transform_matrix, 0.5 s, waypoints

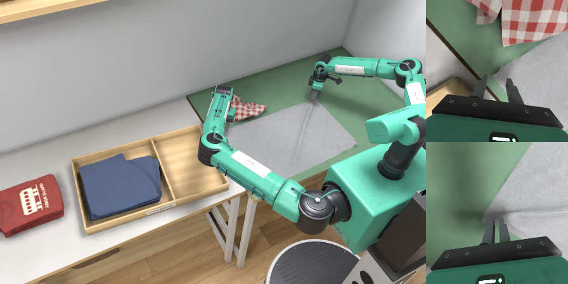R 730 -310 821, 1 0 -100, -71 70 0, 10. L 742 208 821, 0 0 -100, -71 -71 1, 42. Base. Camera -319 820 2166, 57 -30 -76, -45 -89 3
right matrix: -0.702 -0.713 0.006 0.730 -0.713 0.702 0.000 -0.310 -0.004 -0.004 -1.000 0.821; gripper: 0.010
left matrix: 0.706 -0.708 -0.003 0.742 -0.708 -0.706 -0.005 0.208 0.001 0.005 -1.000 0.821; gripper: 0.042
base: 0.000 0.000 0.000

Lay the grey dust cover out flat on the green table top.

right matrix: -0.703 -0.711 0.005 0.724 -0.711 0.703 0.001 -0.303 -0.004 -0.003 -1.000 0.795; gripper: 0.000
left matrix: 0.706 -0.708 -0.003 0.742 -0.708 -0.706 -0.004 0.208 0.001 0.005 -1.000 0.821
